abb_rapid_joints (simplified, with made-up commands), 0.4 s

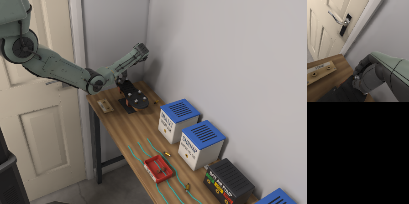R joints 2 40 62 38 -102 -86, 688 102 118, 0 0 -100, -4 100 0, 10, tips 19 41 148, 31 70 150, 8 71 149, -13 49 78. Torso joints 749. Base. Camera -297 -788 1014, 66 43 -62, 60 -79 9
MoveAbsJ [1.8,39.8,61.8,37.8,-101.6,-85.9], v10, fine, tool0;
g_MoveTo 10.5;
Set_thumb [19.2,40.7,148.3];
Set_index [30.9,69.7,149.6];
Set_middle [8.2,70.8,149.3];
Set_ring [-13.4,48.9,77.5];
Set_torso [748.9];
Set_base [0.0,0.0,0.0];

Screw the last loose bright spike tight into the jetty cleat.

MoveAbsJ [1.8,30.7,78.1,34.0,-92.8,-61.4], v200, fine, tool0;
g_MoveTo 0.0;
Set_thumb [20.9,51.2,145.1];
Set_index [30.0,64.9,148.0];
Set_middle [8.3,67.9,147.6];
Set_ring [-13.4,48.9,73.0];
